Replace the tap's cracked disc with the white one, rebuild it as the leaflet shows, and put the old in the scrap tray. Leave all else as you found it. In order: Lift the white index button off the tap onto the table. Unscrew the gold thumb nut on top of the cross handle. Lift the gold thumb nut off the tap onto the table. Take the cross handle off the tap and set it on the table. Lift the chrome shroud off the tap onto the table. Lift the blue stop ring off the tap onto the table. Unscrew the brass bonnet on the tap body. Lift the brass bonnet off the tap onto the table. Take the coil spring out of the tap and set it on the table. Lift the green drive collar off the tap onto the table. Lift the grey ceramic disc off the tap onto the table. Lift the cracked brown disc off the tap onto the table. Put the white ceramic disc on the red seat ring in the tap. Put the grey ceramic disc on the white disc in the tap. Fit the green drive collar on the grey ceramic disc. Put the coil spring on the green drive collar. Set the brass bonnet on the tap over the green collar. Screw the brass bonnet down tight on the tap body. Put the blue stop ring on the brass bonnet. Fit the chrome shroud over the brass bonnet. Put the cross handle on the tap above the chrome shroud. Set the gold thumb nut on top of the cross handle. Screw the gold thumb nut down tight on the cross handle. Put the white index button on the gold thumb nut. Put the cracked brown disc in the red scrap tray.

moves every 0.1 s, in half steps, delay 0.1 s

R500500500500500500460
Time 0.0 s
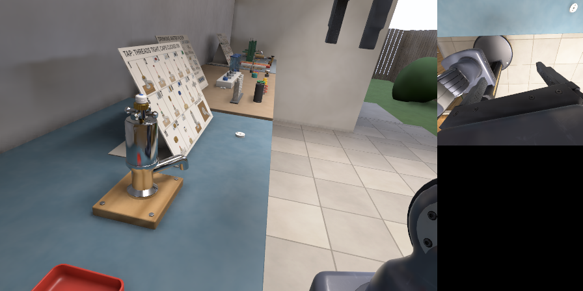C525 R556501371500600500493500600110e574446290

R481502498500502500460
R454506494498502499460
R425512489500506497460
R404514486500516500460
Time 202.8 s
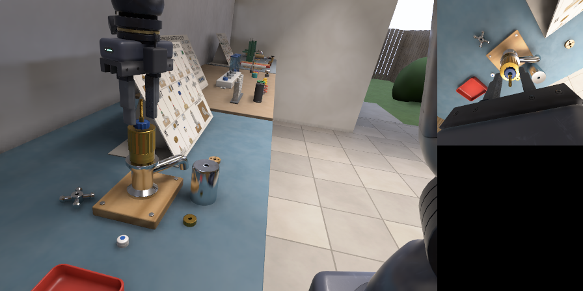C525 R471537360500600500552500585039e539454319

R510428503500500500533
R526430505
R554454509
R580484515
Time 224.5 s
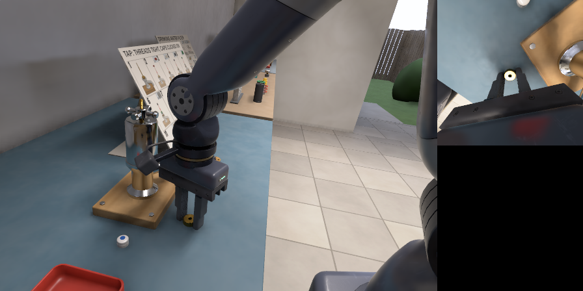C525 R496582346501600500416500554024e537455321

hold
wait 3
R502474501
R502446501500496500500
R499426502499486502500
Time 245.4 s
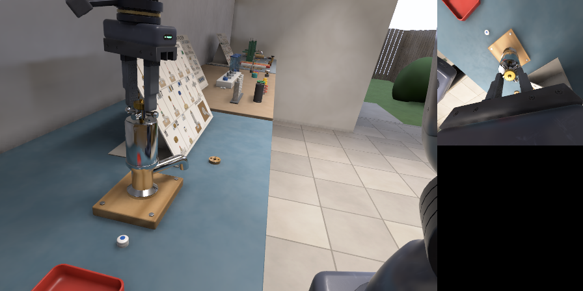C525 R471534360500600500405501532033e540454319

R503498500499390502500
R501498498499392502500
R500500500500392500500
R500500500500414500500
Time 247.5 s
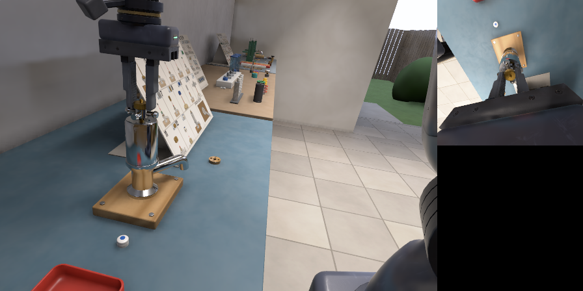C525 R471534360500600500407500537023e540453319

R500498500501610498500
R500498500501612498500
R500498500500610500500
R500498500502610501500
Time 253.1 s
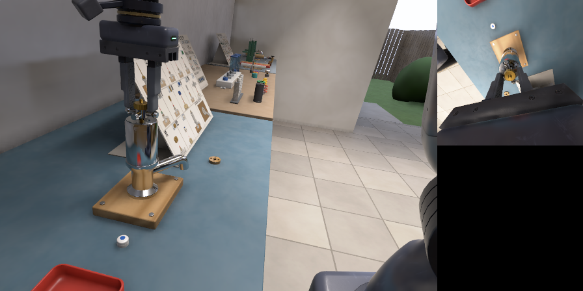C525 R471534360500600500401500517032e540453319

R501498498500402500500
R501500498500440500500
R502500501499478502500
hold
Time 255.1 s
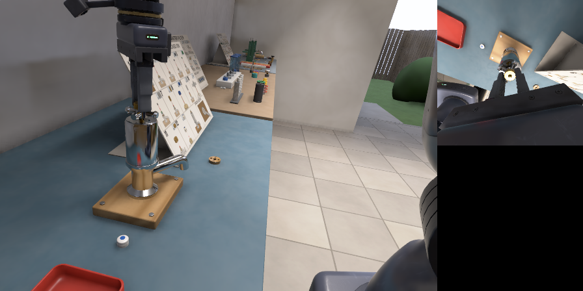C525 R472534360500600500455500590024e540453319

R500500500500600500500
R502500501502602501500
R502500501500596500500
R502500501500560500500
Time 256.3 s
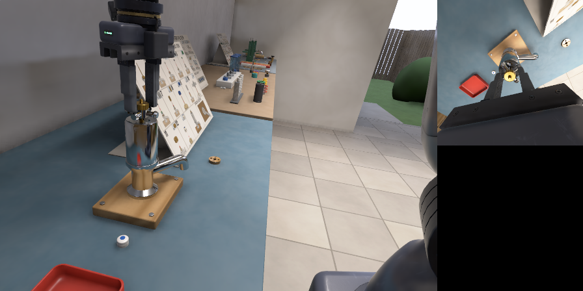C525 R471534360500600500552500585036e540453319

R501460498
R500444484500498500500
R498448460500496500500
R498470435500490500500
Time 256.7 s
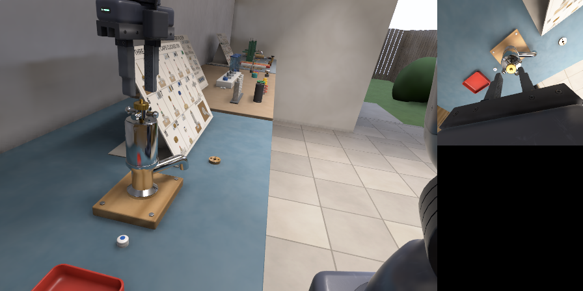C525 R471526358500600500551500586036e542453317

R500504416500484500500
R498536412500480500497
R500562426500478500500
R499582443499476502500
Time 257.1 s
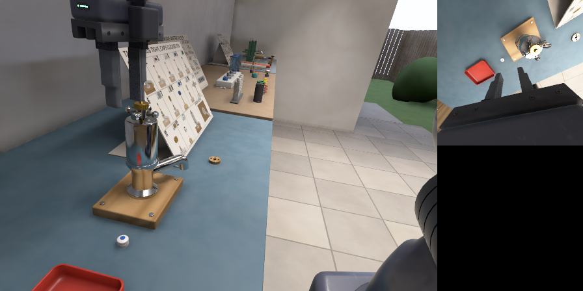C525 R471531339500600500538499592033e546450310

R499592459499478502500
R501598470500478500500
R502602478500476500500
R503602487499478502500
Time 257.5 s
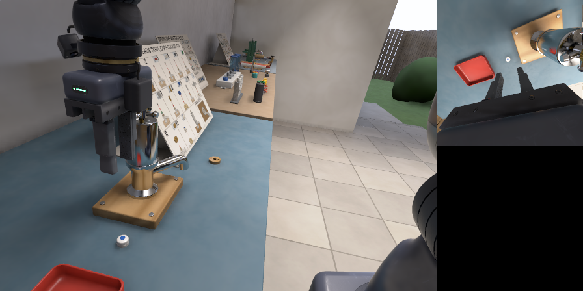C525 R471550332500600500524499597033e542451309

R502600491499482502500
R502594494500486500500
R502574497500492500500
R501548498
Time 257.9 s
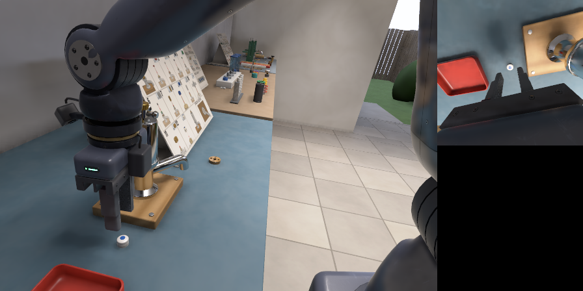C525 R471571330500600500512500599033e531456312

R502520501
hold
hold
hold
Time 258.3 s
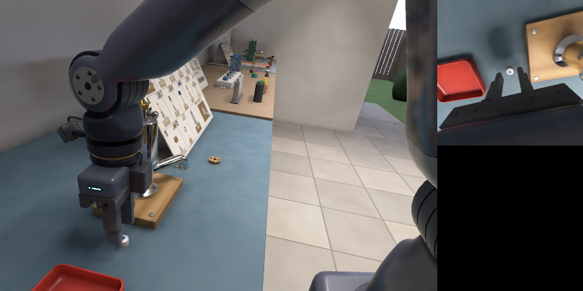C525 R471576330500600500511500599033e528458313

R500514500
R501528498
R501528498
R502520501
R502510501
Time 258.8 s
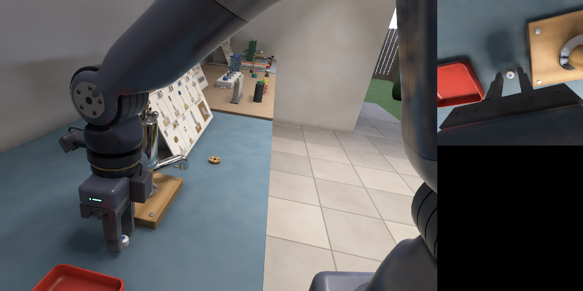C525 R471580330500600500511500599033e525460314

hold
hold
R501498498500500500467
hold
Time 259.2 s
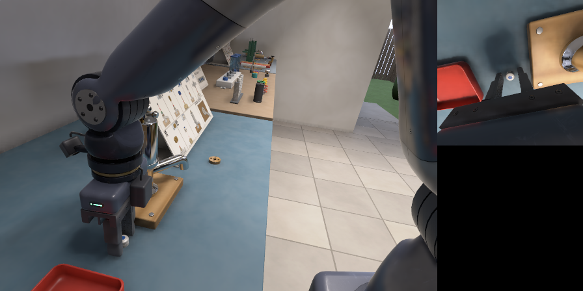C525 R471581330500600500511500599033e524460314

hold
R502500501
hold
hold
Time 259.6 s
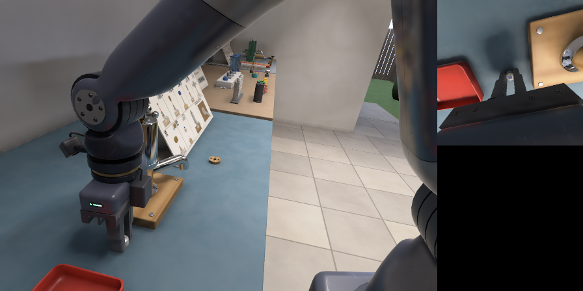C525 R471581330500600500511500599017e524460314

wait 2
R502472501
R502444501500502500500
R500418503500506500500
R499404504500510500500
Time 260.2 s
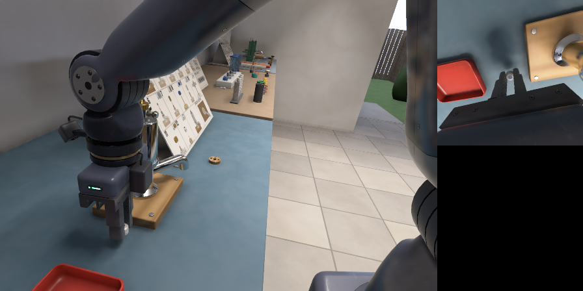C525 R471571331500600500513500599017e531456312

R499396507500516500500
R501398511500520500500
R500400516500520500500
R501398521498522499500
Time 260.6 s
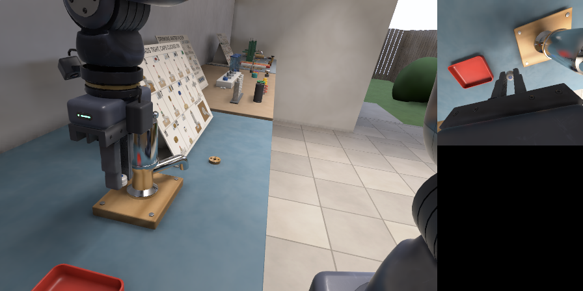C525 R471551332499600500525500597017e539452310

R501402531498522499500
R501406541500522500500
R501420557501520498500
R501434572501520498500
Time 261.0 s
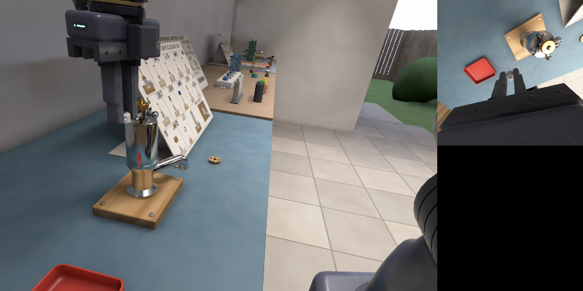C525 R471528342500600500542500591017e546450310

R502464585500518500500
R503492589500516500500
R502518565
R502532537
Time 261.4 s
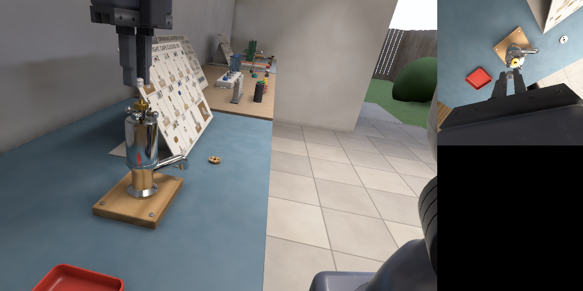C525 R471525359500600499552501586017e542452317

R500534513502502501500
R502528501
R503516500500500500500
hold
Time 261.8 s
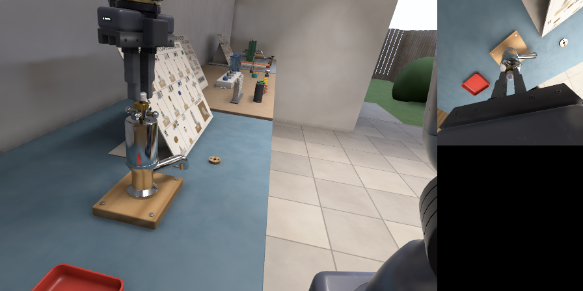C525 R471530360500600500552500585017e541453318

hold
R501500498
hold
R500504500
R502508501
R502510501
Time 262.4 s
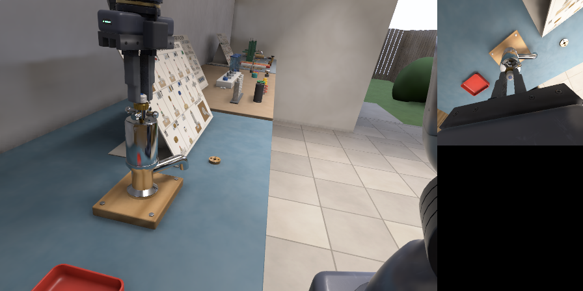C525 R471531360500600500552500585017e541453318

R502514501
R502514501
hold
R502504501
R502496501
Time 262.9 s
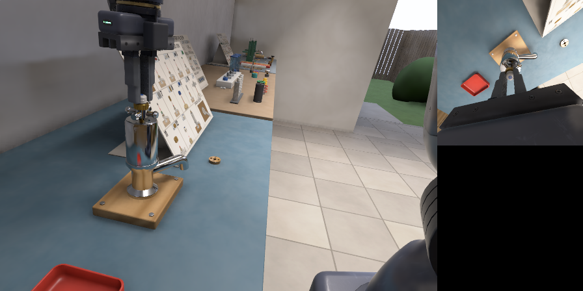C525 R471531360500600500552501585017e541453319

R502494501
hold
hold
R502494501500500500513
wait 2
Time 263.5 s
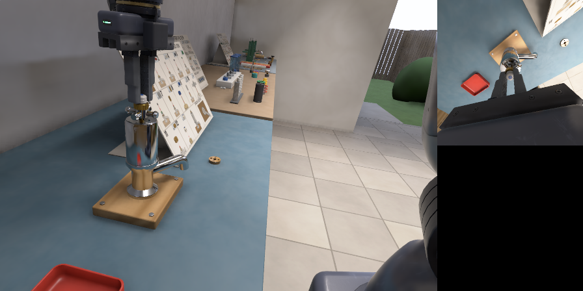C525 R471531361500600499552501585025e541453319

hold
R501494498
R501484498
R508468509500500500518
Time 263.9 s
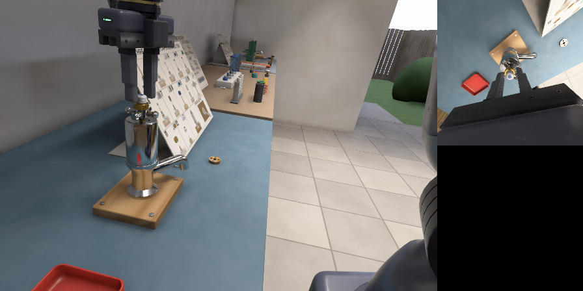C525 R471530361500600499552500585030e541453318

R520448526
R538448548500496500500
R555468569500492500500
R565492582500492500500
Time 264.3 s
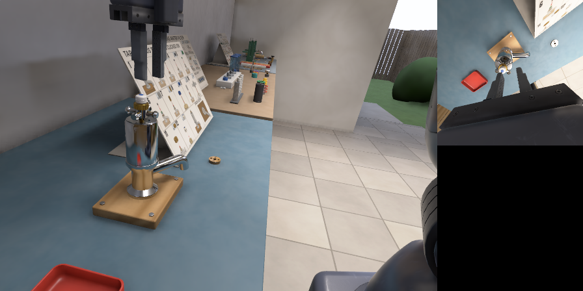C525 R477520368500600499550501587030e545452320

R569508587500490500500
R565522582501488498500
R564536581501488498500
R558552571500490500500
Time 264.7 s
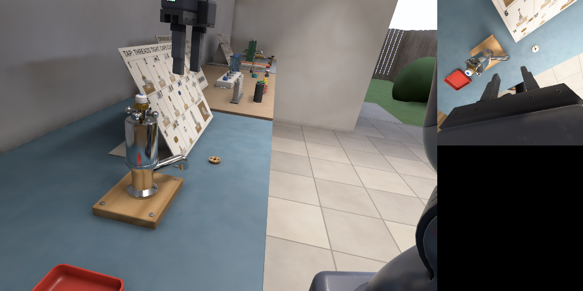C525 R489522385500600499544501590048e547453325

R555566566502490501500
R545578556503488500500
R538590545501488498500
R528598535500490500500
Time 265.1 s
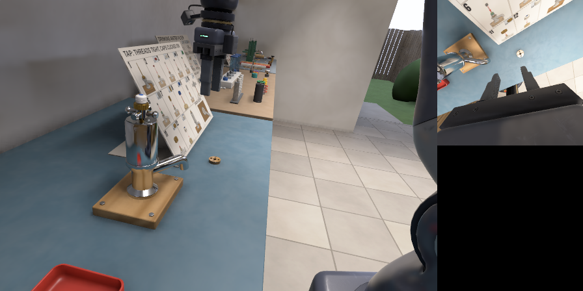C525 R502538401500600500535500594048e547457336

R523602526502490501500
R516604518503490500500
R511606511501490498500
R508598506500494500500
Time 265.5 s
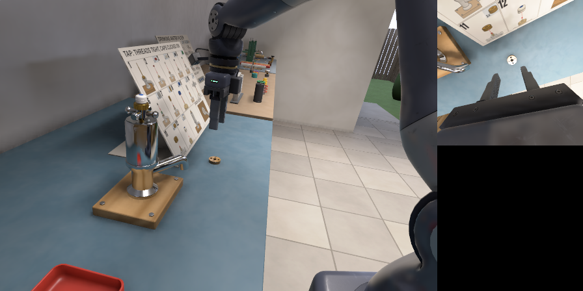C525 R506558406500600500529500596048e545461343

R504582501
R501552498
R500522500
hold
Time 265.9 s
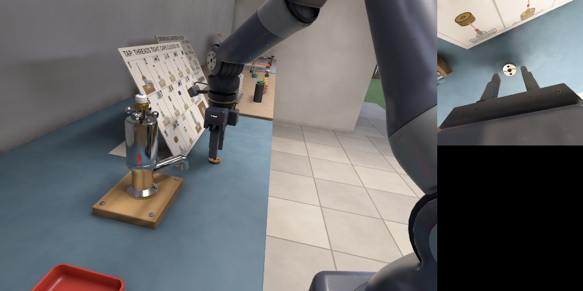C525 R506576407500600499526500596048e541467350

R501498498
hold
R498504499
R497516498
R497522498
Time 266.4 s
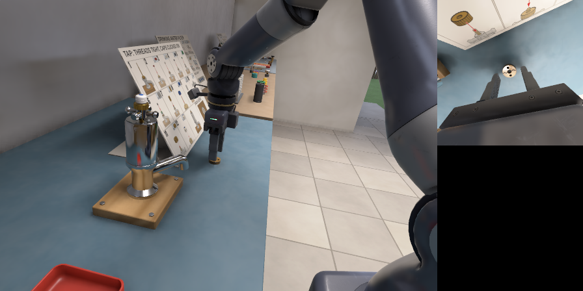C525 R506577407500600500526500596048e540468351

R498520499
R500512500
R501504498
hold
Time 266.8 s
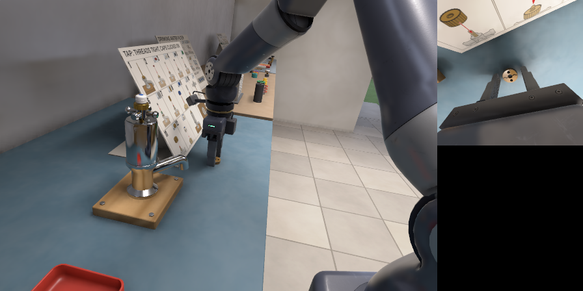C525 R506581407500600500526500596048e540470352

hold
R501500498500498500460
R501500498500498500460
R500498500500500500460
